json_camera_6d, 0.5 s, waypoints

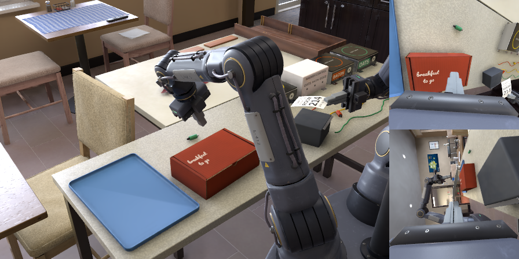R 426 -91 1282, -92 28 -27, 9 83 55, 0. L 21 -25 1187, 35 60 72, 65 -71 27, 0. Base. Camera 776, -3 -85 -53
{"right": {"position": [0.426, -0.091, 1.282], "rotation": [-0.379, -0.483, 0.789, 0.088, 0.830, 0.551], "gripper": 0.000}, "left": {"position": [0.021, -0.025, 1.187], "rotation": [-0.675, -0.373, 0.637, 0.650, -0.710, 0.273], "gripper": 0.000}, "base": [0.000, 0.000, 0.000]}

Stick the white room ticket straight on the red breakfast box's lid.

{"right": {"position": [0.244, -0.038, 1.218], "rotation": [-0.232, -0.513, 0.826, 0.051, 0.842, 0.537], "gripper": 0.000}, "left": {"position": [0.020, -0.024, 1.187], "rotation": [-0.675, -0.374, 0.636, 0.649, -0.711, 0.271], "gripper": 0.000}, "base": [0.000, 0.000, 0.000]}
